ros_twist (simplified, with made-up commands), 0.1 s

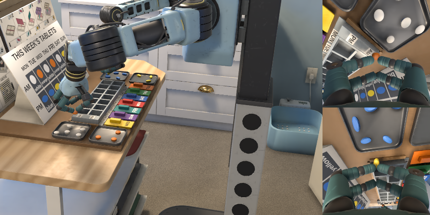R 437 -145 831, 2 27 -96, -99 11 1, 1, tips 19 -8 109, 19 9 109, -19 7 109, -19 -7 108. L 449 164 831, 20 -20 -96, 70 72 0, 5, tips 19 10 109, 19 -12 110, -19 -7 108, -19 7 108. Base. Camera -84 1421 1492, 17 -88 -43, -98 -21 3

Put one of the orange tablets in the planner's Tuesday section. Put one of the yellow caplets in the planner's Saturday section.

right_twist: {linear: {x: -0.012, y: 0.197, z: 0.001}, angular: {x: 0.01, y: 0.03, z: 0.27}}
right_gripper: {position: 0.000}
right_thumb: {thumb_x: 0.000, thumb_y: 0.000, thumb_z: 0.000}
right_index: {index_x: 0.000, index_y: 0.000, index_z: 0.000}
right_middle: {middle_x: 0.000, middle_y: 0.000, middle_z: 0.000}
right_ring: {ring_x: 0.000, ring_y: 0.000, ring_z: 0.000}
left_twist: {linear: {x: -0.009, y: -0.201, z: -0.003}, angular: {x: 0.14, y: 0.15, z: 0.00}}
left_gripper: {position: 0.000}
left_thumb: {thumb_x: 0.000, thumb_y: 0.000, thumb_z: 0.000}
left_index: {index_x: 0.000, index_y: 0.000, index_z: 0.000}
left_middle: {middle_x: 0.000, middle_y: 0.000, middle_z: 0.000}
left_ring: {ring_x: 0.000, ring_y: 0.000, ring_z: 0.000}
cmd_vel: {linear: {x: 0.000, y: 0.000}, angular: {z: 0.00}}
